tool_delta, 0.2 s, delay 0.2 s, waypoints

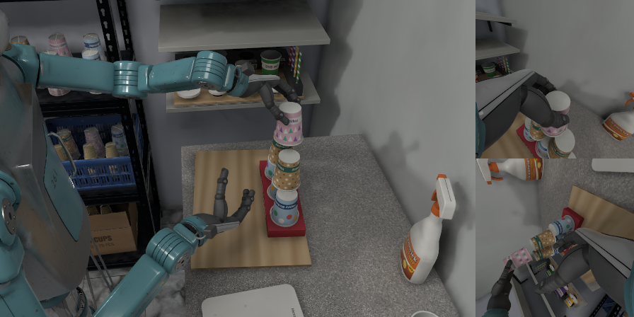R 3 677 666, 32 -40 86, 54 82 19, 88, tips 15 -5 125, 21 98 126, 4 98 126. L 129 586 819, 66 65 -38, -48 -2 -87, 48, tips 15 -15 125, 21 -77 125, 4 -79 126. Base. Camera 1812, 0 67 74, 100 -1 0

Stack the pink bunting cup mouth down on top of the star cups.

R500500500500500500499t500500500i500499500m500500500 L489500510502498502496t500497500i500501500m500501500 B500500500
